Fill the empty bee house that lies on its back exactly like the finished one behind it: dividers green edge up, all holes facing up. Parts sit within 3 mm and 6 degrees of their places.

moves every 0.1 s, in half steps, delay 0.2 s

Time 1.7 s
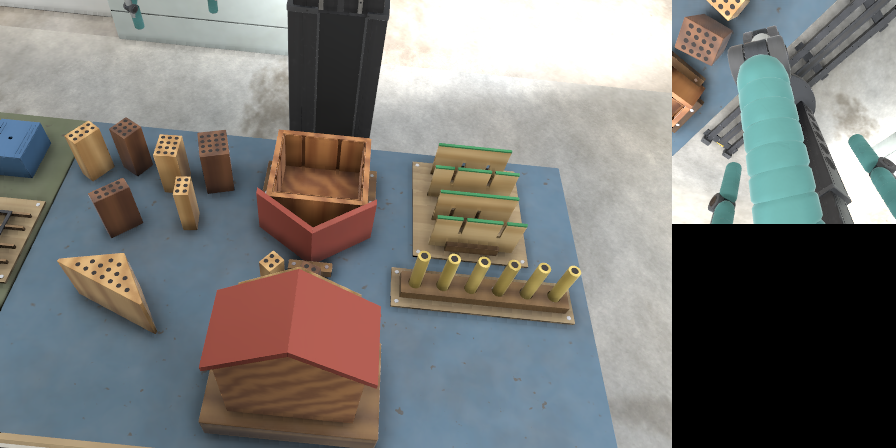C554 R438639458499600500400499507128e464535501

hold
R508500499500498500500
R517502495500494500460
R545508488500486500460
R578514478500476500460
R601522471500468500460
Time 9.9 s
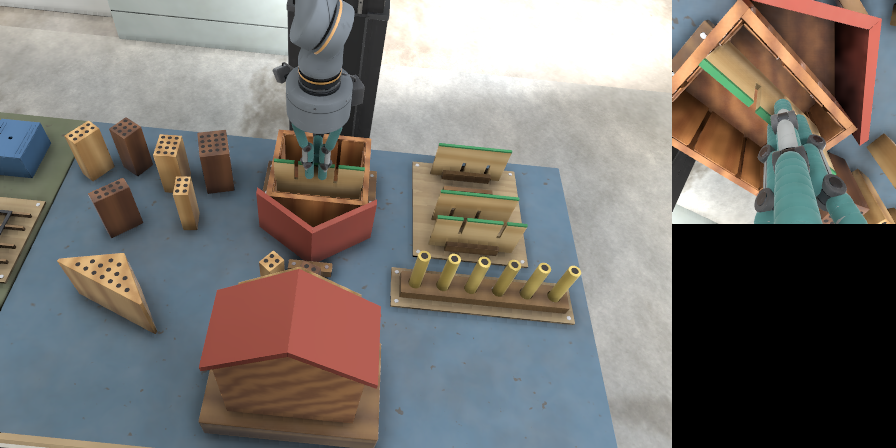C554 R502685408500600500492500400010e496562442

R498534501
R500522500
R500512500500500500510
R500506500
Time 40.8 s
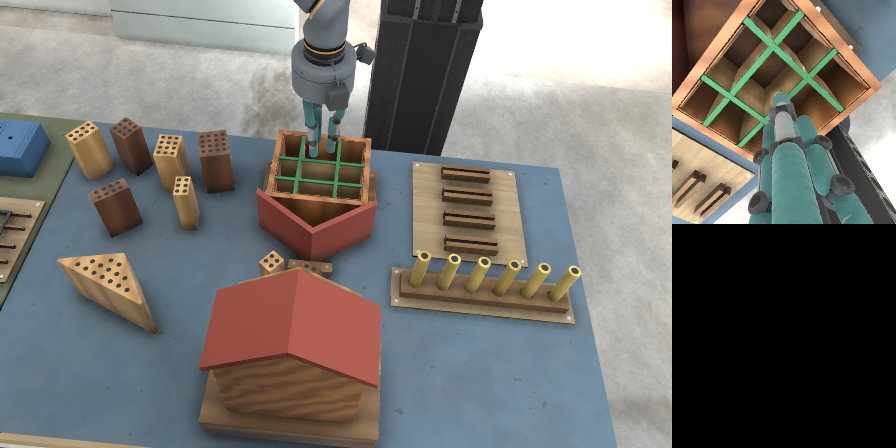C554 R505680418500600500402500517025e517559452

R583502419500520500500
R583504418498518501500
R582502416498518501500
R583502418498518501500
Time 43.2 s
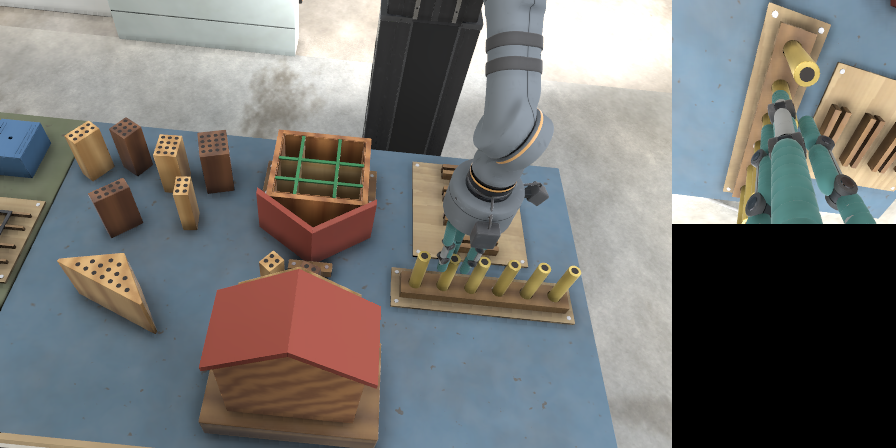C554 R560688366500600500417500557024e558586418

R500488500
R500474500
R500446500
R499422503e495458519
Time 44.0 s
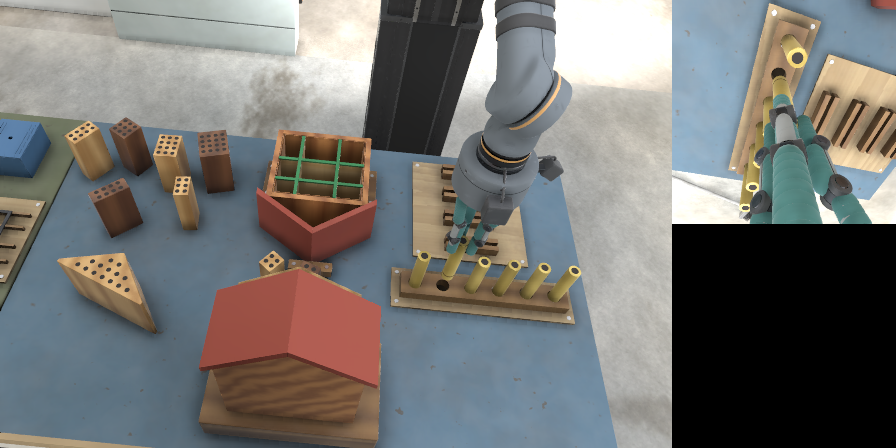C554 R560672366500600499418500557019e558577422

R437466557
R424488571
R419500575
R419504575
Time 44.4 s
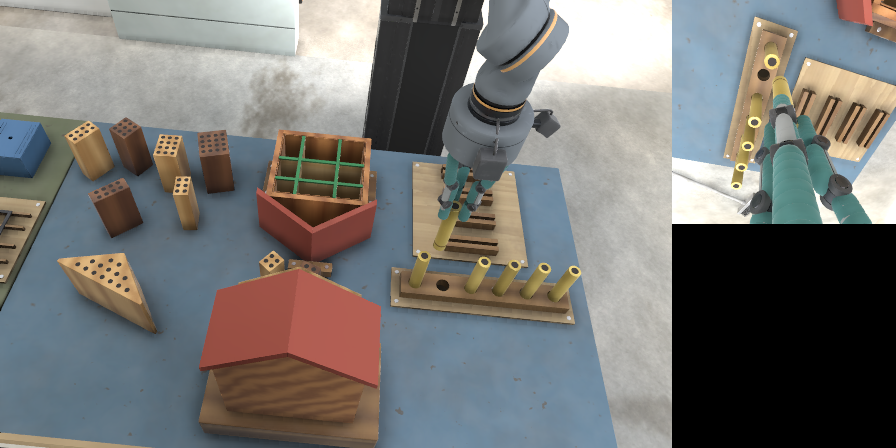C554 R551659373499600499417500557019e552565429

R421508575
R419512575
R417514576
R419514575
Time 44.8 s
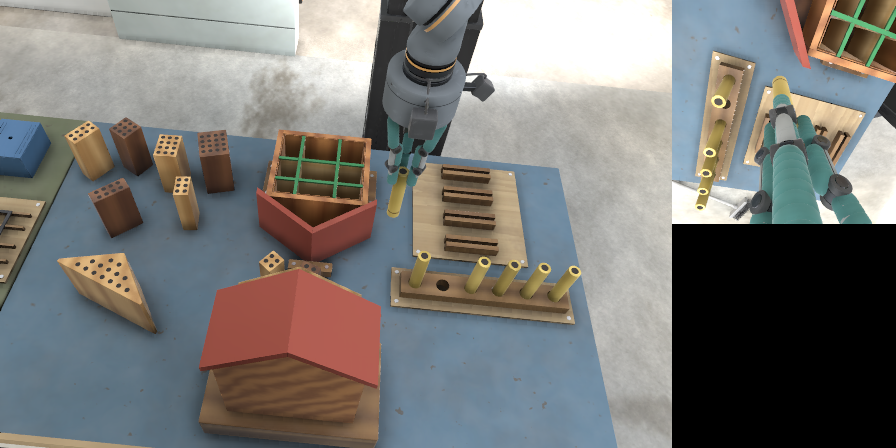C554 R533660390500600499417500556019e539556441

R424512571
R431508564
R453504544
R475502523
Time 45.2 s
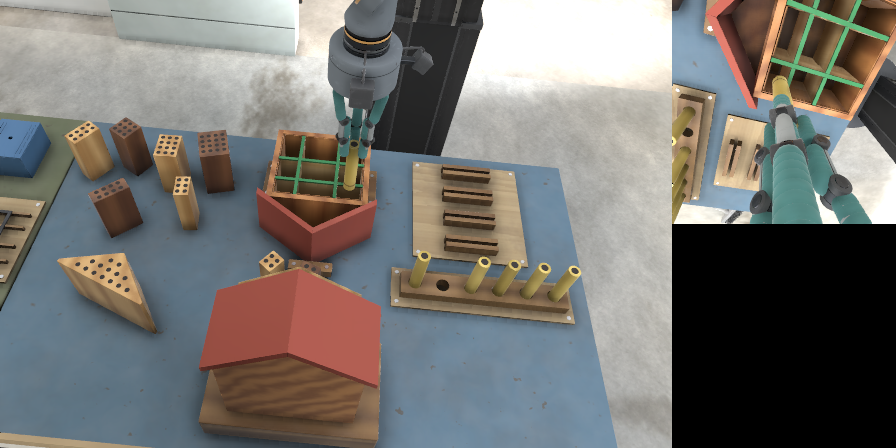C554 R515663406500600499417500556019e527552451

R490502508
hold
R500500500
hold
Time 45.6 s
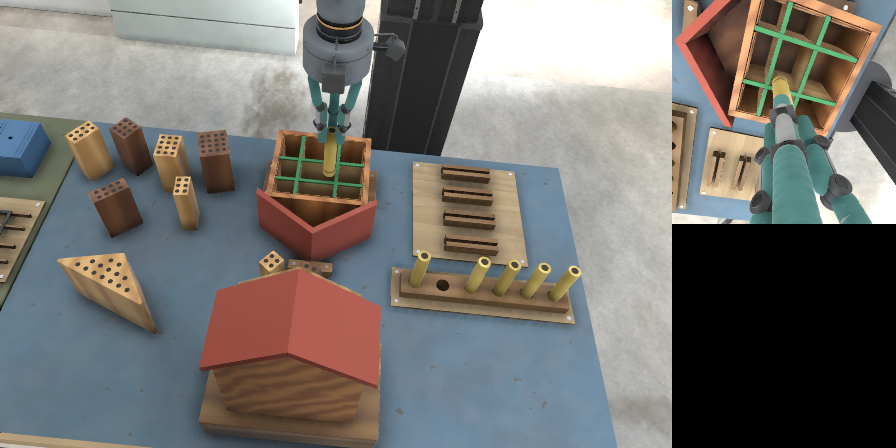C554 R507664412500600500417500556019e523551454

hold
R500504500
R498510501498500501500
R498518501
R498524501
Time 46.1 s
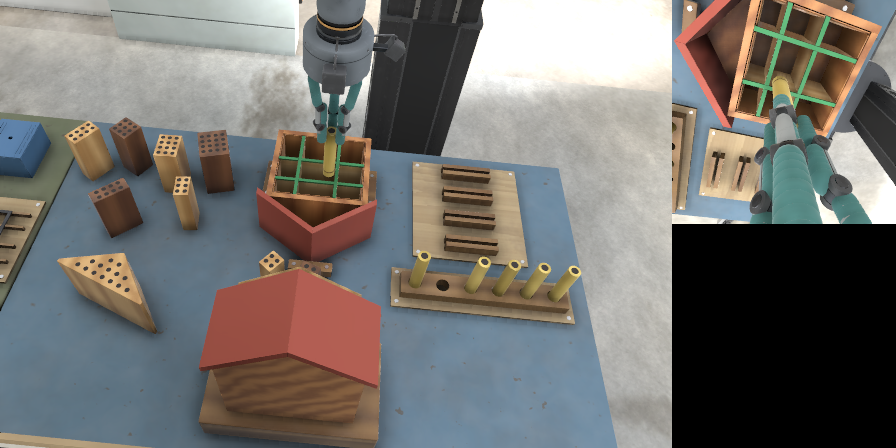C554 R507664412499600500417500556019e523552454

R500534500
R502540499
R502546499
R501548497
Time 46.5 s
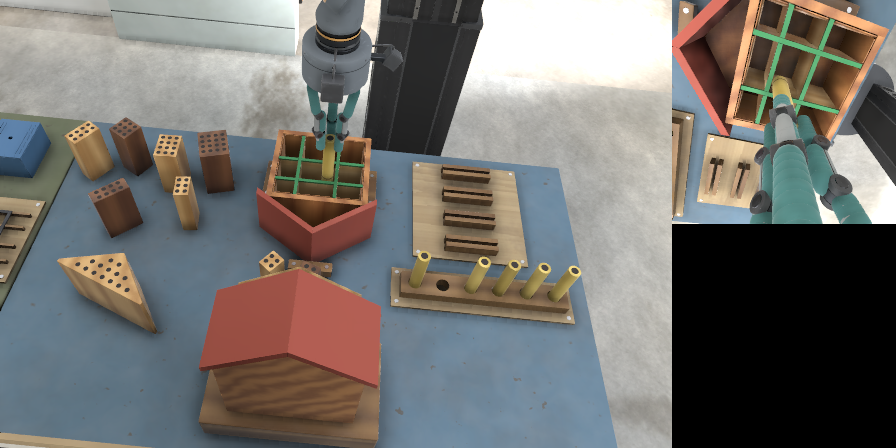C554 R507669413499600499417500556019e522554452

R501550497
R501546497e491532489
R500540500e492528490
R499530503
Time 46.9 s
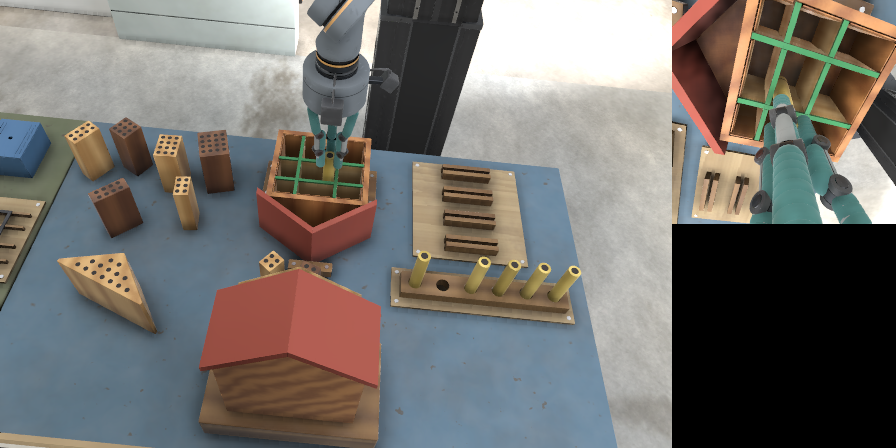C554 R507680412499600499417500556019e520560447

R500520500
R500512500500500500510
R500506500500500500508
hold
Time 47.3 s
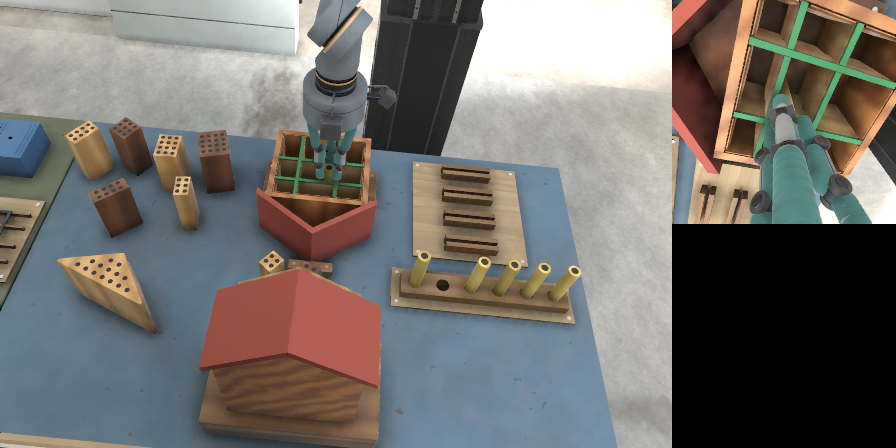C554 R507688412499600499417500556019e519566444

hold
hold
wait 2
R500488500
R501476497
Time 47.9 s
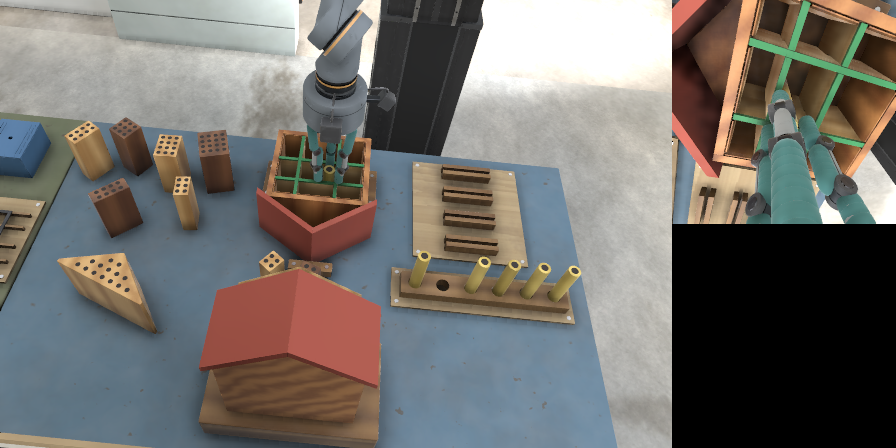C554 R508688412499600499417500556028e519566444

R504462494
R511458489
R529472466
R550492442500500500504
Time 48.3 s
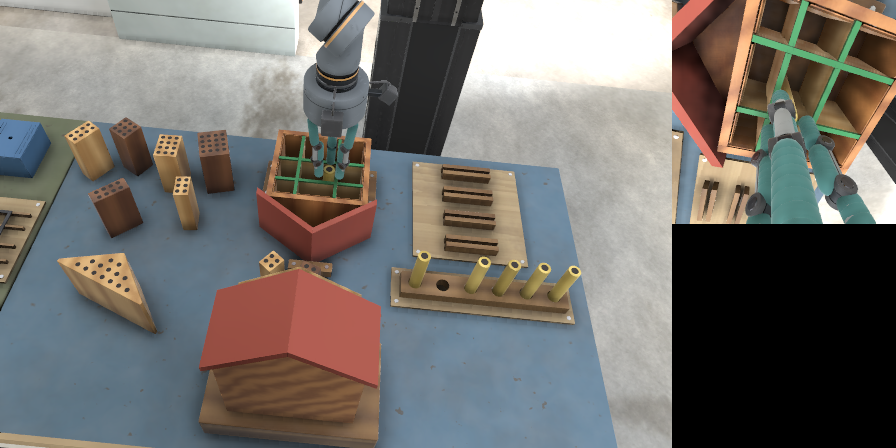C554 R508683411499600499417500556028e520563446

R562502426
R568502419
R570502419
R570502419500500500500
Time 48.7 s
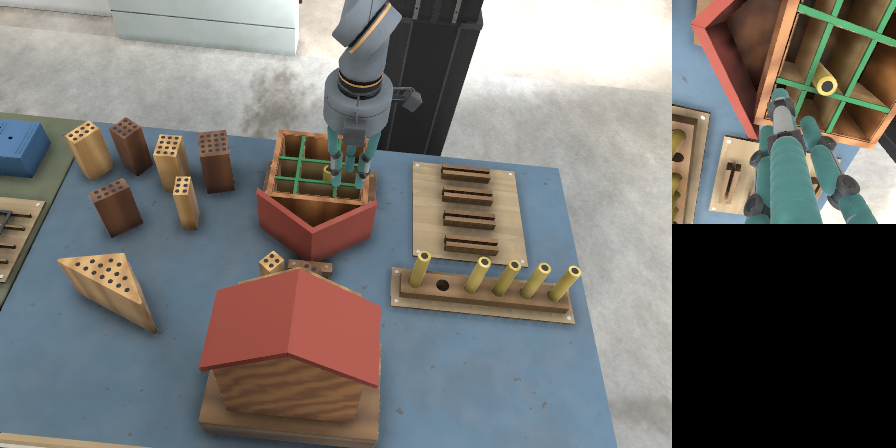C554 R518680400499600499417500556032e527563441

R570504419
R570504419
R565502423
R558502430
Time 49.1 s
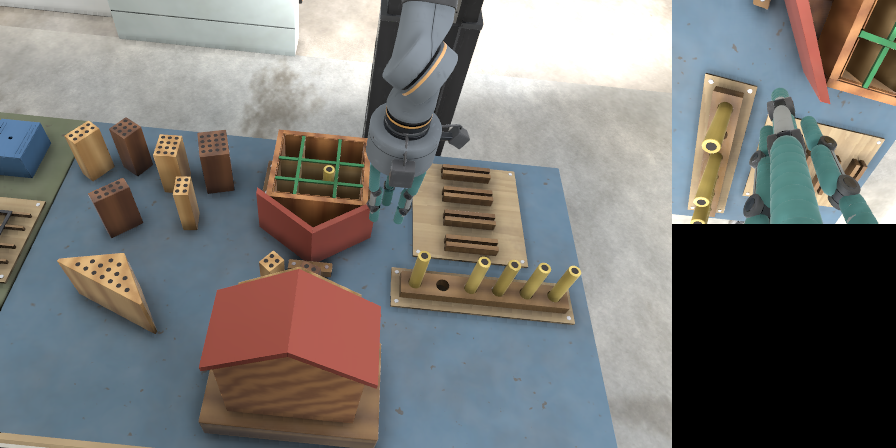C554 R534680383500600500418500557032e539571429

R540502451
R521502474
R505500491
R502498499
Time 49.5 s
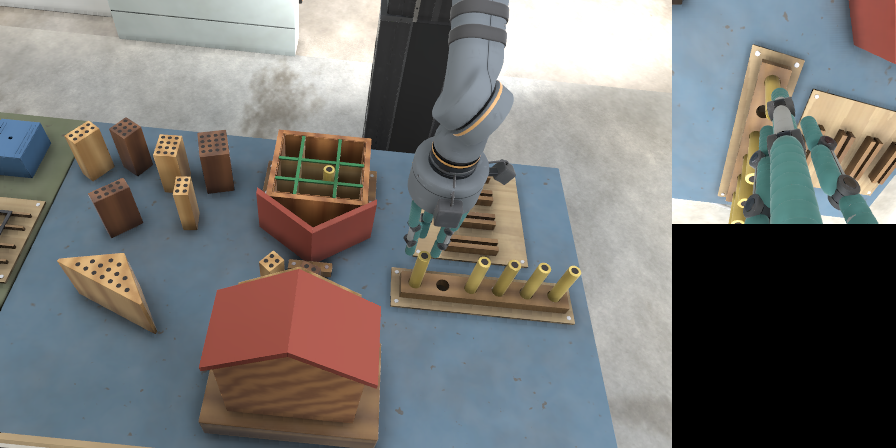C554 R547681368499600500417499557032e550581421

hold
hold
R500508500
R500516500
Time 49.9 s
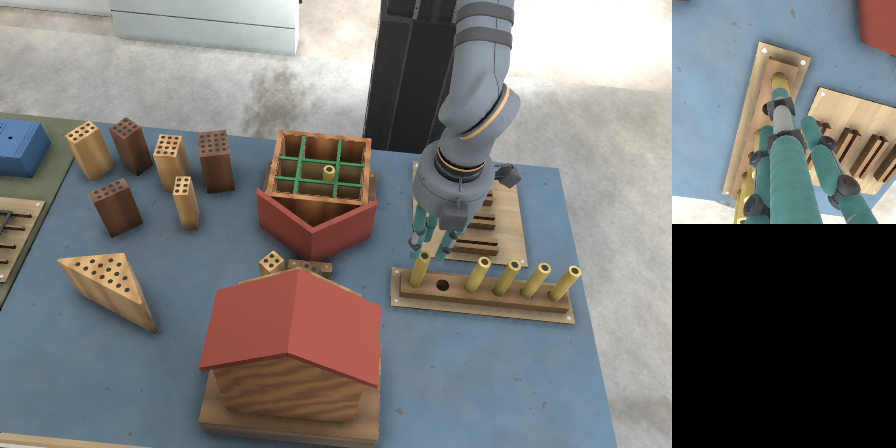C554 R547680367499600499418500557032e550581421

R499526498
R499530498
R500526500
R500518500500500500478
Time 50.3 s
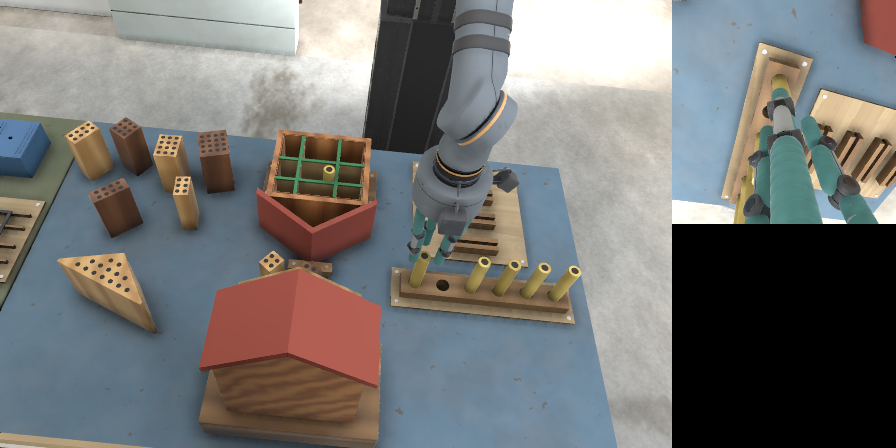C554 R547684367499600499417500556032e550583420

R500510500
R500504500
R500502500
hold
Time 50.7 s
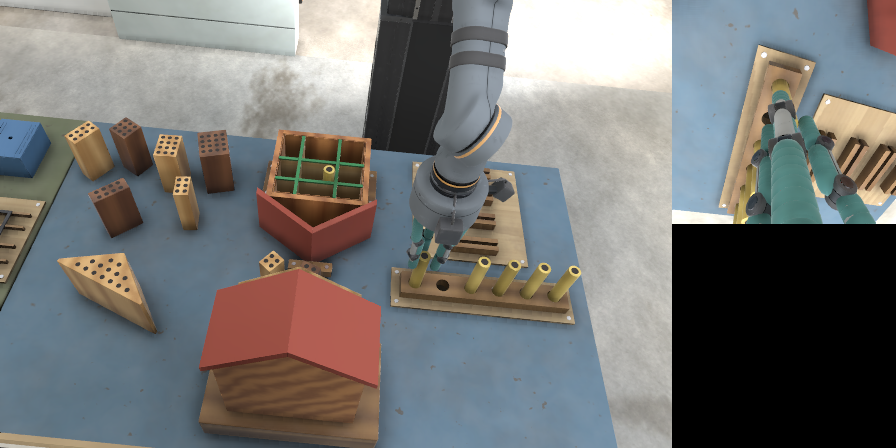C554 R547688367499600500417500556023e550586419

hold
R500490500
R498474501
R494444507
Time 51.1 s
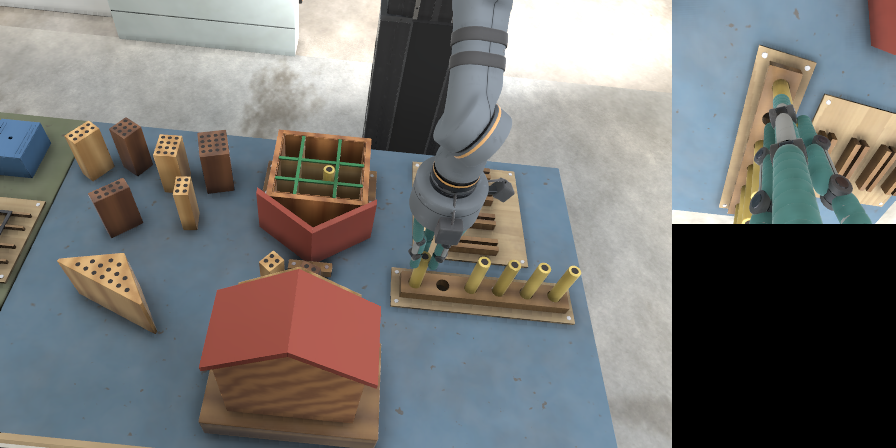C554 R547688367499600499417500556020e550586419

R487420516
R469408541
R450408567
R437420583
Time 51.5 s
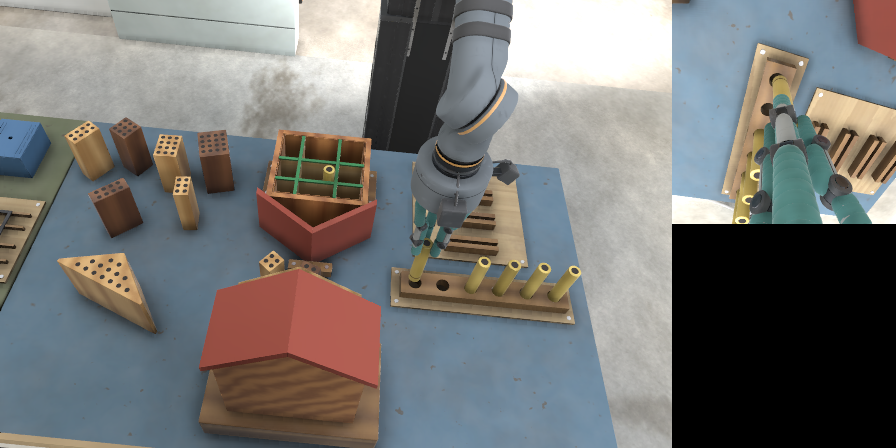C554 R546677369499600499418500557019e549577422

R432438591e449432576
R432466591
R432490591
R432500591
